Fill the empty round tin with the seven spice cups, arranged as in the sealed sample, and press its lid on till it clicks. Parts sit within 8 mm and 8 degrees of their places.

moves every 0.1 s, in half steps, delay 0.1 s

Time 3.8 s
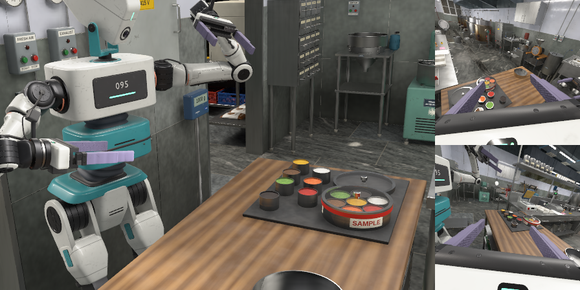C518 R438596536578519560562493422128e342618546 L511546630539535415417473451128e518579725

hold
B500500503
B501500509
B502500518
B503500528
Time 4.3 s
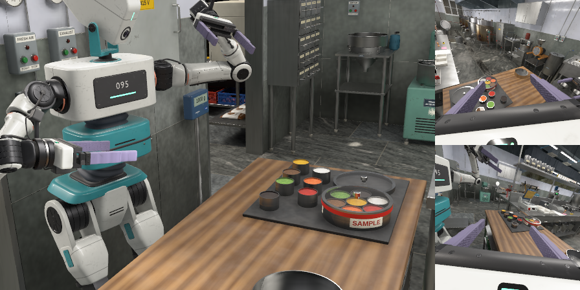C518 R440596537577519561563493423128e343618545 L512546632541535416418474449128e518579726

R502500502 B504500537
L500500502 B505500545
B506500552
L500500502 B507501558
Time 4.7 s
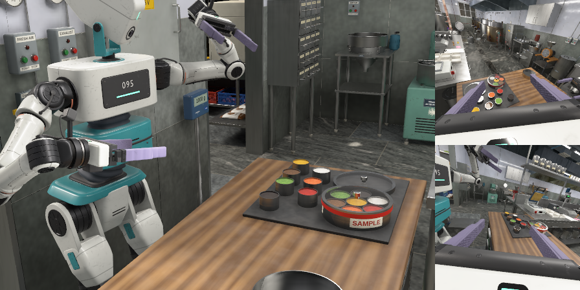C518 R457596542569519570572493431128e358618539 L516546646551535421425474439128e511579738

R502500500 B508501564
B508500570
B508500574
R500500500500500500500 L500500500 B508501576
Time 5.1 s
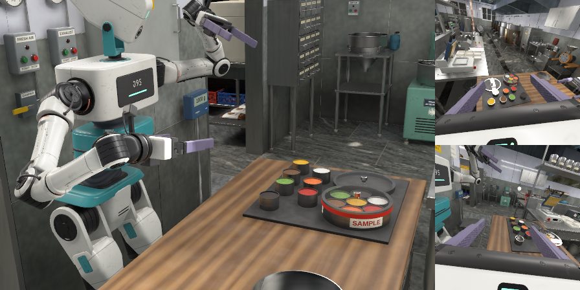C518 R483596555553519583585494448128e385618532 L520546669566535433439474425128e497579758

B509501578
B509501579
L500500500 B509500579
B509500578
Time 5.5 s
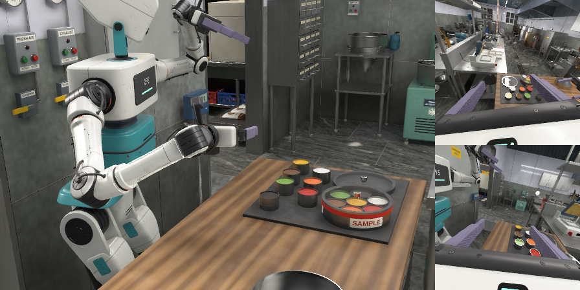C518 R510596578531519593595494470128e420618531 L518546696580535451459473413128e474579777

B509501576
B508501572
B507501567
B507500562
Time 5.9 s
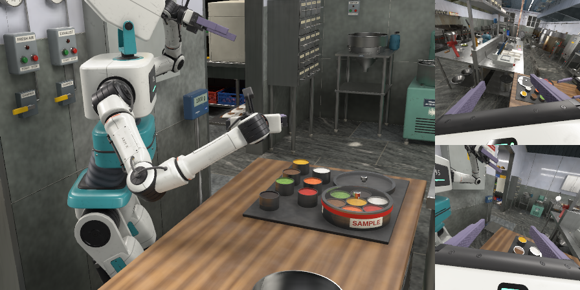C518 R529596604508519598600494493128e453618539 L510546722589535471480473406128e448579790

R498500498 B506500556
R500500498 B505500548
B505500540
L500500498 B504500533
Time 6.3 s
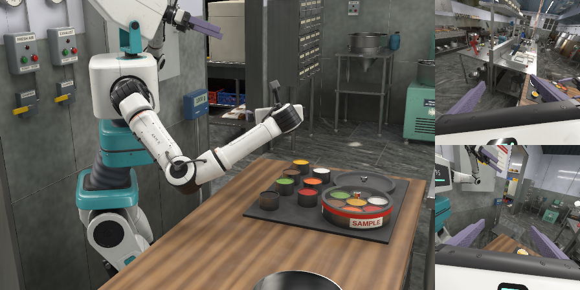C518 R539596625492519598599494509128e476618549 L500546738593535486495473404128e427579795

B503500524
R500500498 B502500515
R499500496 L502500498
hold
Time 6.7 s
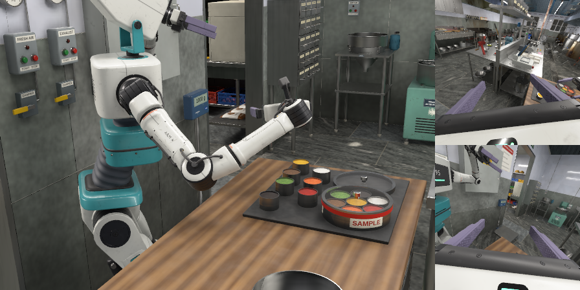C518 R542596633486519597599493515128e485618554 L496546743594535492502473404128e417579796

hold
hold
hold
hold
R504504497498502502500
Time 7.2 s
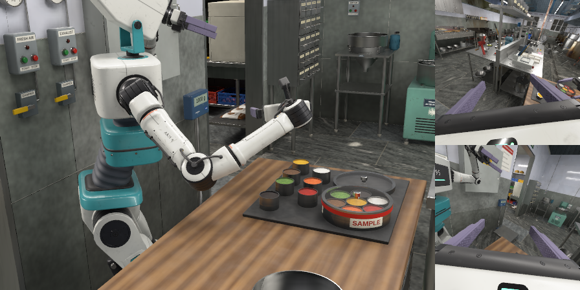C518 R542596633486519597599493515128e485618554 L496546743593535492502474404128e418579796

R516512496491506507500
R529522490482512515500
R544534480475518522500e513474494
R560544463468526529500e515468492
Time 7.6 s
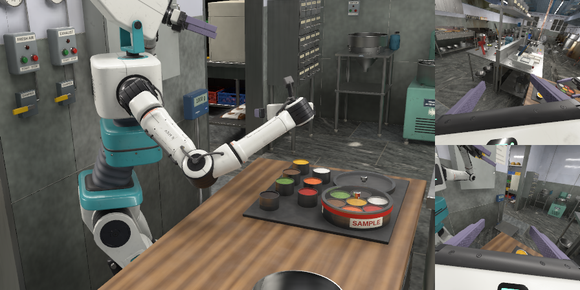C518 R546599631491527596600503509128e486615553 L496546743593535492502474404128e418579796

R573552445460538534500e514458486
R582554422455550539500
R586554393453562543500
R587552359453574543500
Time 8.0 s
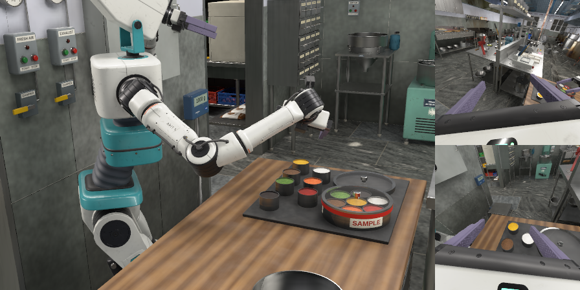C518 R563611617508555583592528473128e489606551 L496546743593535492502474404128e418579796

R580544323453586543500
R566534289457598540500e492436471
R544520262461606536500e479438469
R515506242466612531500e474442469
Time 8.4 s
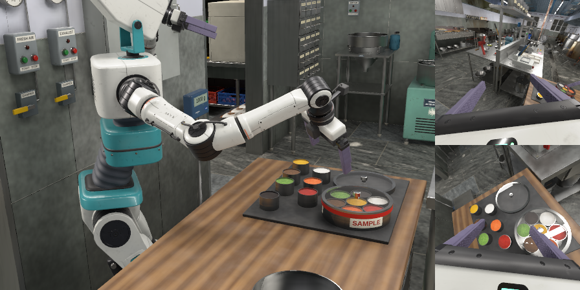C518 R578620575530583546540533415128e489593546 L497546743593535492502474404128e418579796

R481496234469616524500e467448468
R449488236472616518500e463458469
R419484251476614513500e462468471
R398484276479606511500e460474473
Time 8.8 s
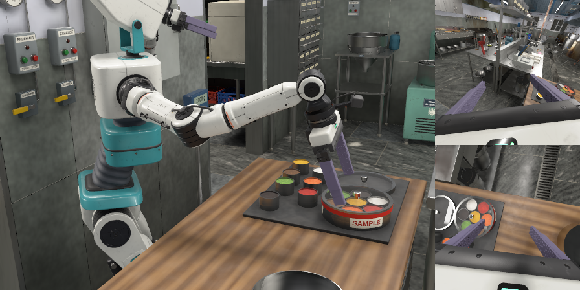C518 R571618518532595498454514412128e483582539 L496546743593535492502474404128e418579796

R386486306481596507500e463480481
R385490338482584504500e465488483
R391494372484570504500e470492486
R408494406486554504500e474494489
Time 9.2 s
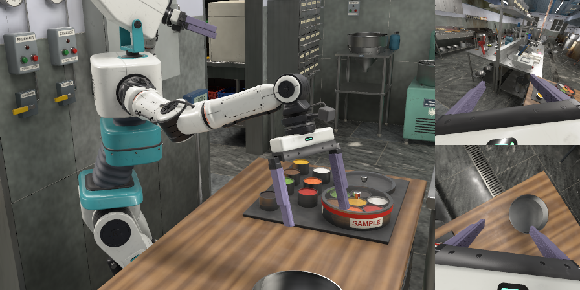C518 R546616478515594469408503462128e475577535 L496546743593535492502474404128e417579796

R433496437490538501500e481496493
R461498465494522501500e490500497
R486500486e496500501
Re500500502
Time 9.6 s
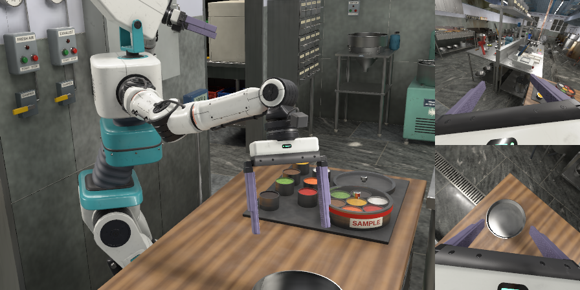C518 R534615466506592462401500486128e471576533 L496546743593535492502474404128e417579796

hold
hold
R502518500500500500472
R504540497
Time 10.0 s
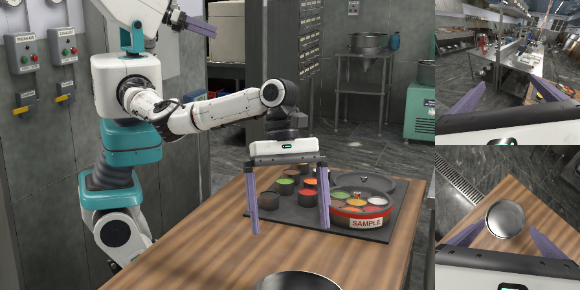C518 R534616466506592461401500486128e471576533 L496546743593535492502474404128e418579796

R503562495
R505578495
R505584495
R505582495
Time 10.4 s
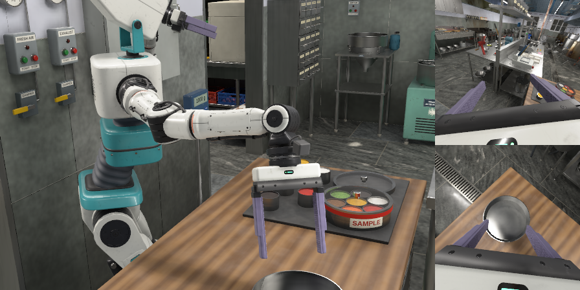C518 R535631465505592461401500486100e469578532 L496546743593535492502473404128e418579796

R504570497
R502558502500500500500
R501546504
R501536508
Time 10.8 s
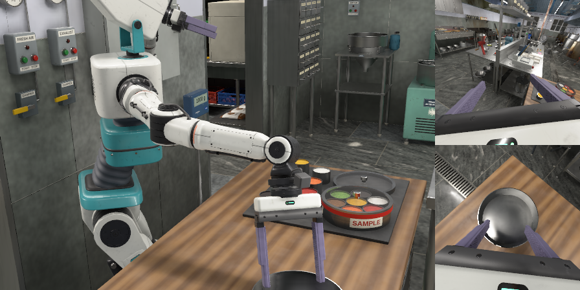C518 R535646465505592461401500486100e469580532 L496546743593535492502473404128e418579796

R499520510
R498506512
R496500515
R496500515
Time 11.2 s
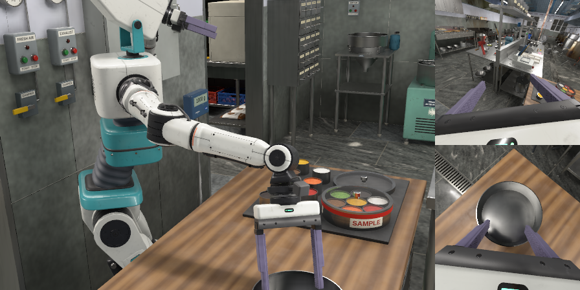C518 R535650467505592461401500486100e468579531 L496546743593535492502474404128e418579796

R498500514
R498500514
R497500525
R495500535
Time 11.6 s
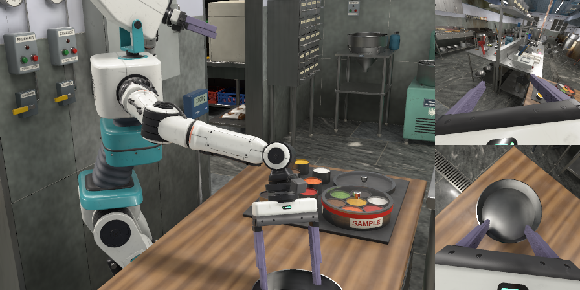C518 R535649470505592461401500486100e465578530 L496546743593535492502474404128e418579796

R493500549
R490500562
R490500572
R488500576
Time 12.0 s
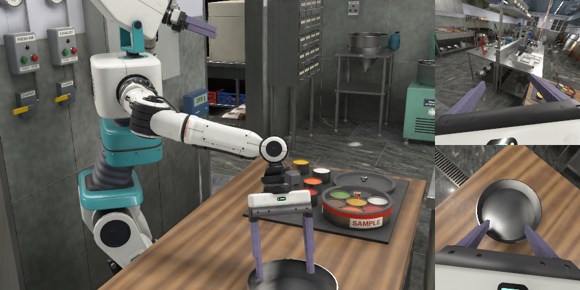C518 R533649482505592461401500486100e459574529 L496546743593535492502474404128e418579796

R489500578
R488502576e481498497
R488502576
R491502578
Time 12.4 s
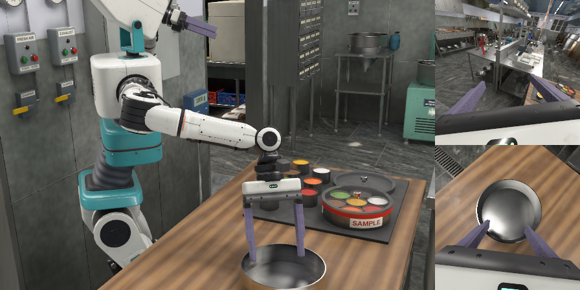C518 R530649499506592460401500486100e454571528 L496546743593535492502474404128e418579796

R489502578
R489502578
R488502576
R488502576
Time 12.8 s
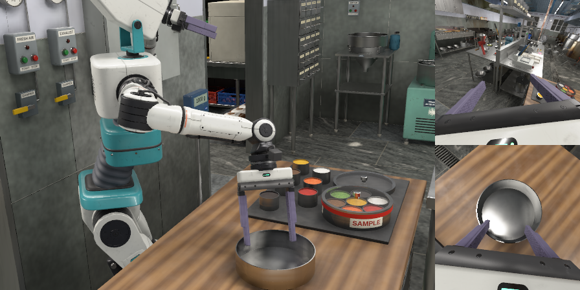C518 R528649517506592460401500486100e453570528 L496546743593535492502474404128e418579796

R489502578
R489502578
R490502574
R491502568
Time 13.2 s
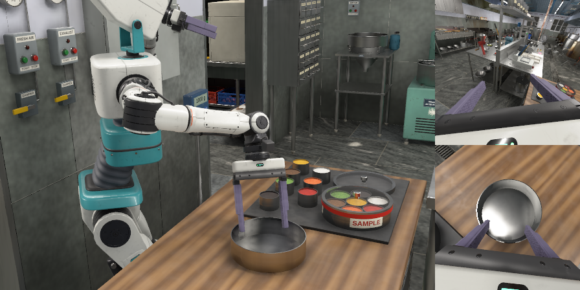C518 R526649534506592461401500486100e455571528 L496546743593535492502474404128e418579796

R493502553
R495502539
R497502521
R499502506
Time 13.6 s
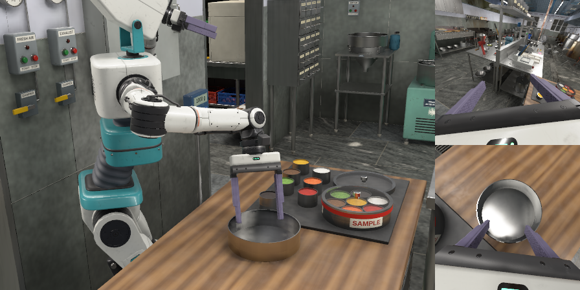C518 R524649544506592461401500486100e459574529 L496546743593535492502474404128e418579796

hold
hold
hold
Re500510498
hold
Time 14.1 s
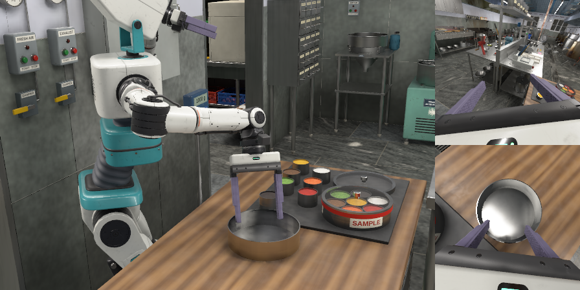C518 R524649544505592461401500486100e459574529 L496546743593535492502474404128e418579796

hold
hold
hold
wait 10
R500476502500498500500
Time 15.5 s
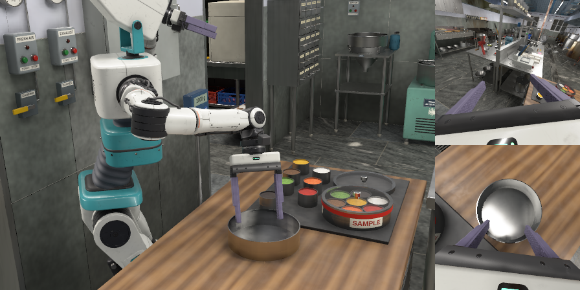C518 R524649544505592461401500486100e459575529 L496546743593535492502474404128e418579796

R505452505500494500495
R520448526500482500497
R537456549500470502490
R552470571500464502500
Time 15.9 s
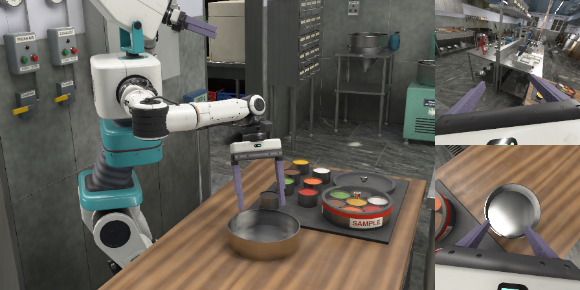C518 R527640548509592462403500476100e460575529 L496546743593535492502474404128e418579796

R560484583500464502489
R565494588500466500500
R565498592502466500494
R565500592502466500500
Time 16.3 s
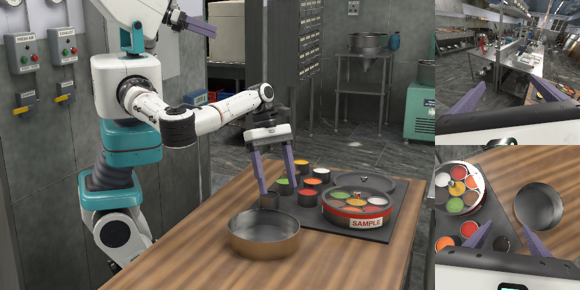C518 R541637567518592466413499451079e475582535 L496546743593535492502474404128e418579796

R565502592500466500494
R563502592500464500500e566516553
R563500592502464500500
R565498592502466498500
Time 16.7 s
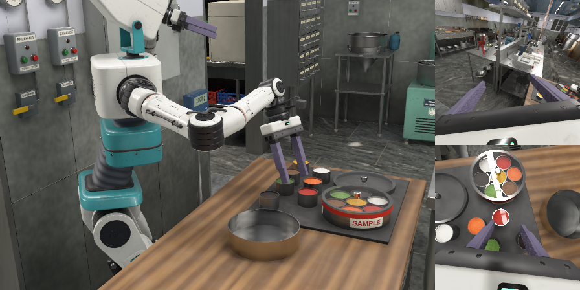C518 R555637587525593472429498429073e491588546 L497546743593535492502474404128e418579796

R563500592502466500500
R563500592502466500500
R563500592502466498500
R561504590502464498500
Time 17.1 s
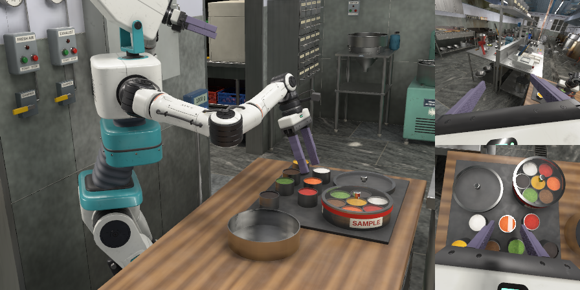C518 R569637608531593481450499414073e503590560 L496546743593535492502474404128e418579796

R560506587502464500500
R548514570502470500500
R533520548502476498500
R515516522
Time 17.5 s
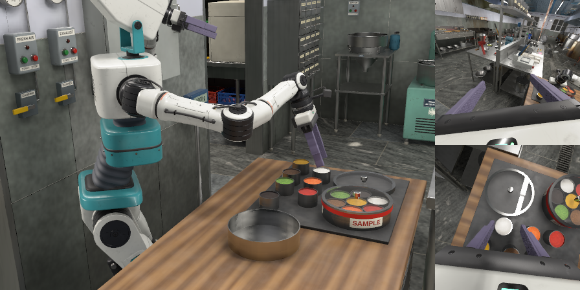C518 R581639625534594489472499404073e511590574 L497546743593535492502474404128e418579796

R505506505502496498500
hold
hold
R496516499
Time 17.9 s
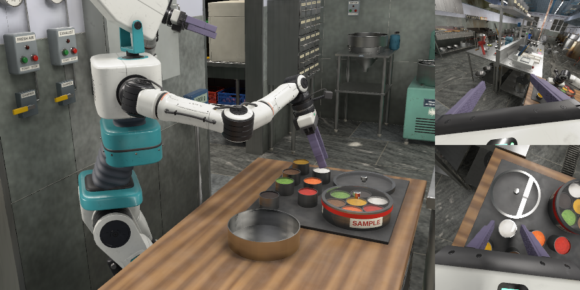C518 R582640627535593491476500403073e512591576 L496546743593535492502474404128e418579796

R494532497
R495540497
R498536498
R500522500
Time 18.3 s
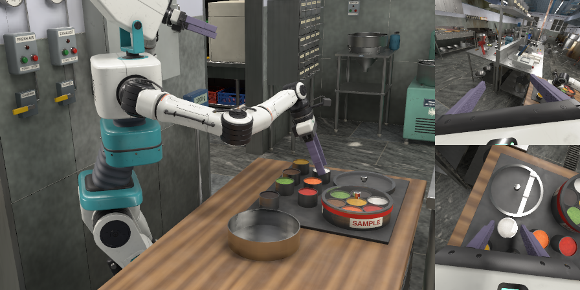C518 R581647626535593491476500403073e511594574 L496546743593535492502474404128e418579796

hold
R500500500
R500500500500500500478
hold
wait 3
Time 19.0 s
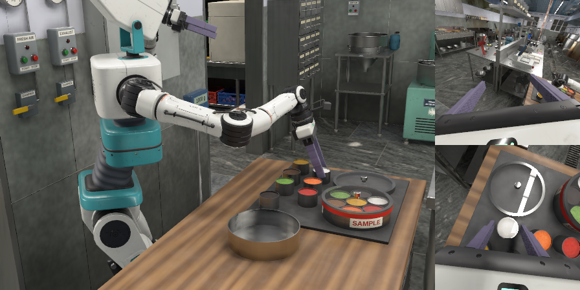C518 R581649626535593491476500403069e510595574 L496546743593535492502474404128e418579796

hold
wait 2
R498476500500498500490
R497450496500496500500
R489432475500494500500
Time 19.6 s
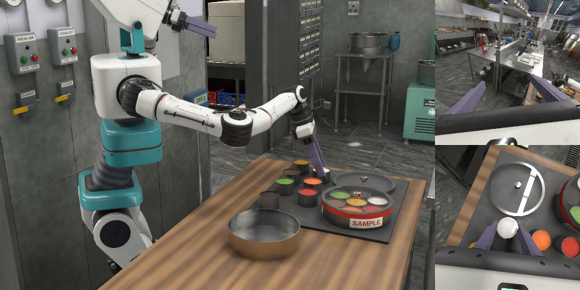C518 R581647626535593492476500403057e510594574 L497546743593535492502474404128e418579796

R475430453500492502500
R462446431500490502500
R454468414500492500500
R451488406500492500500
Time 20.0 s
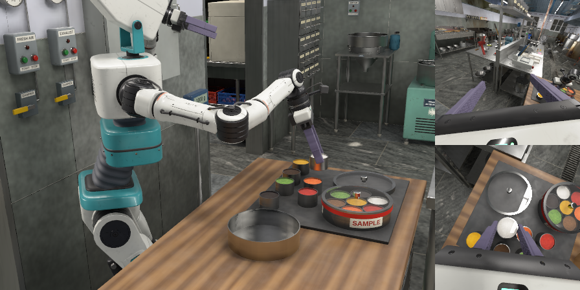C518 R576633617536593494482500402056e506589564 L497546743593535492502473404128e418579796

R451496406498492502500
R451500406498492502500
R449500406500494502500
R449500406500494502500
